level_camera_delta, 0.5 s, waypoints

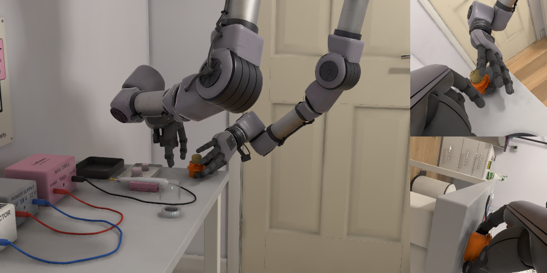R -26 438 1466, -90 41 -15, 14 -4 -99, 68, tips 20 36 125, 24 86 126, 5 153 102, -20 145 97, -43 116 92. L -72 369 1327, 10 100 -2, -27 1 -96, 32, tips 15 -14 124, 23 -79 126, 5 -43 74, -11 -40 66, -27 -38 59. Base. Camera 455, 0 23 97, 100 0 0

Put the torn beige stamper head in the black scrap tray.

R500500500501500500486t502519494i498480498m500499501r500500500l500501499 L539502611503521509499t500500500i500499500m500500500r500500500l500499499 B500500500
